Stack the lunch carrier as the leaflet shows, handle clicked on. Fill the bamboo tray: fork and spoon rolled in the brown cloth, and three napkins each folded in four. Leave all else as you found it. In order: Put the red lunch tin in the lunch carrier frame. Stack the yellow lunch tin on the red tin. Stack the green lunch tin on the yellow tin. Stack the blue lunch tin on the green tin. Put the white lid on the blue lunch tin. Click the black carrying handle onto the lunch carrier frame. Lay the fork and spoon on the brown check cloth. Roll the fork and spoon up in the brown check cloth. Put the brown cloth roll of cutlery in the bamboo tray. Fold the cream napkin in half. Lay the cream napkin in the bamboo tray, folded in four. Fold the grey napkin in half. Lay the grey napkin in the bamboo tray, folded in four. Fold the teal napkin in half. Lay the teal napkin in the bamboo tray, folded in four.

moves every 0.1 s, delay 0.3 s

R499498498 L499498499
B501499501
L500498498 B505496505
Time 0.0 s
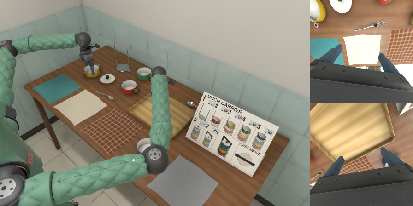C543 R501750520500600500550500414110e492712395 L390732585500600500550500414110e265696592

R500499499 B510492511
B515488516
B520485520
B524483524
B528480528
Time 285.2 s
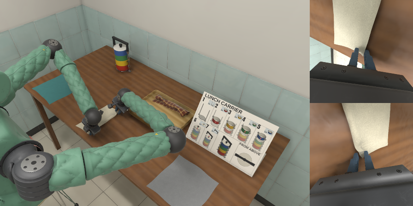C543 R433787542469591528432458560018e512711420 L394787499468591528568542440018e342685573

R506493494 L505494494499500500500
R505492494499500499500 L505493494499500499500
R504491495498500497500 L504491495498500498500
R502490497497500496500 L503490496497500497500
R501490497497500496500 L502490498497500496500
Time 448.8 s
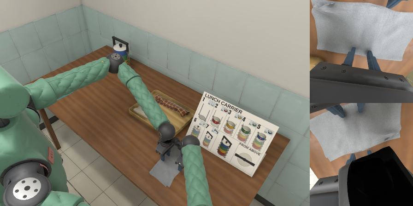C543 R530783432491599508567500574036e520706304 L508788451500600500433499426036e435694547

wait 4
L499499500
hold
L499500500
hold
L499500500
L498500501
hold
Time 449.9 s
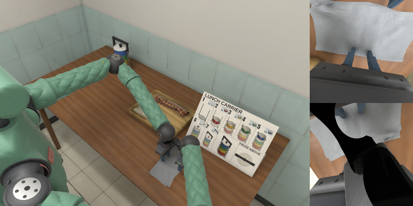C543 R530783432491599508567500574036e520706304 L508789451500600500433499426036e435695547

L497499502
L497499502
L497500502
L497500502
L497500502
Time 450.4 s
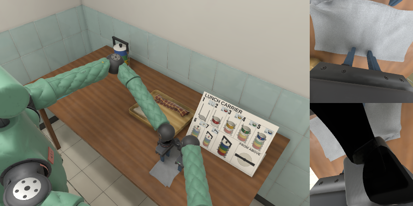C543 R530783432491599508567500574036e520706304 L508789451500600500433500426036e435695547

L497500502
L497500502
L498500502
L498500502
hold
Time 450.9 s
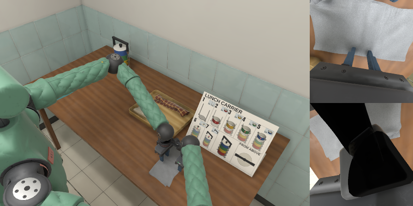C543 R530783432491599508567500574036e520706304 L507789452500600500433500426036e434695548

hold
hold
R498500501
R497503502500499500500
R496505503501497500500
R495506504502496500500
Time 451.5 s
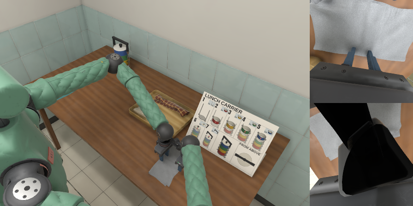C543 R529783432491599508567500574036e520706304 L507789452500600500433500426036e434695548

R495507504501496501500
R495507504501496501500
R496506503
R497504502501498500500
hold
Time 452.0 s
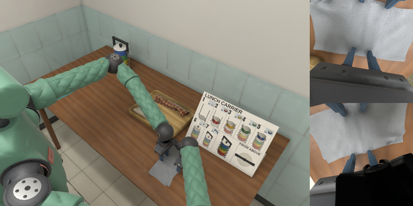C543 R527787434489599510562499579036e520709305 L507789452500600500433500426036e434695548

R498499501
hold
hold
hold
R499500500 L499500501501500500500
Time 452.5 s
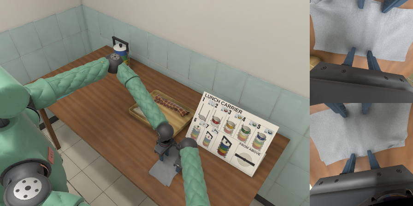C543 R527789435488599510560499580036e520710305 L507789452500600500433500426036e434695548

R499501500 L499501501
R499502500
R498502501 L499502502
hold
hold
hold
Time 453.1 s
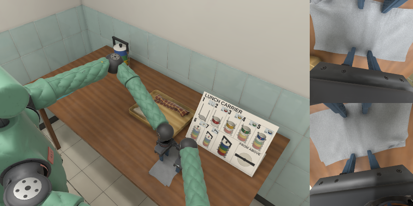C543 R527789435488599510560499580036e520710306 L507789452500600500433500426036e434695548

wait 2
R499500500500500500500
R499499499500500501500
R500499499
R500499499
R500500499
R499501500
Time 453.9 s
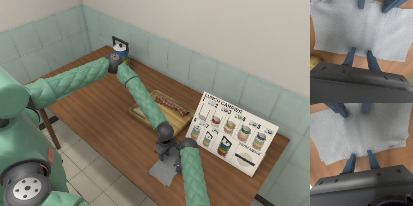C543 R527789434487599510560500580036e520711306 L507789452500600500433500426036e434695548

R499501500
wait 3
L499502502500500499500
R499502500
hold
hold
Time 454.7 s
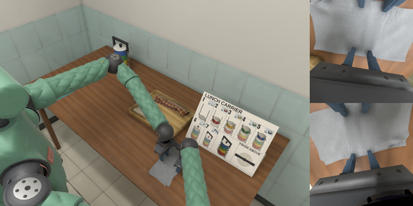C543 R527789434487599510560500580036e520711306 L507789452500600500433500426036e434695548

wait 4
R499501500
R499501500499500500500
hold
R499502500
hold
L500501501
hold
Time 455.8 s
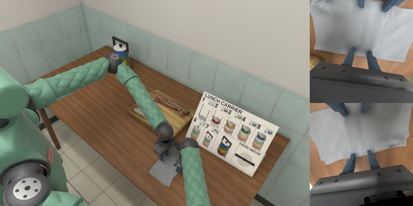C543 R527789434487599509561501580036e520711306 L507789453501600500433500426036e434695548

hold
R499502500500500500496 L499501502501500500496
hold
R499501500 L499502501
R499501500499500499497 L499502501500500499497
R499502500
hold
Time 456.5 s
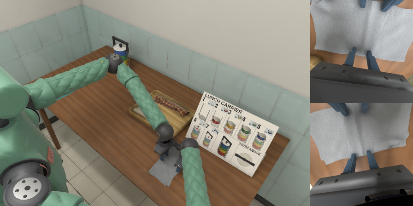C543 R527789434486599510561501580032e520711306 L507789453500600500433500426032e434695548

R499501500500500500496 L499502501501500500496
hold
R499502500500500500496 L500502502500500500496
hold
R498502500500500500497 L499501502501499499497
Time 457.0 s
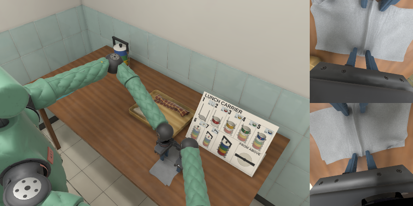C543 R527789434487599509561501580026e520711306 L507789452500600500433501426026e434695548

L499502501
R499502500500500500496 L499502501500500500496
R499501500
hold
hold
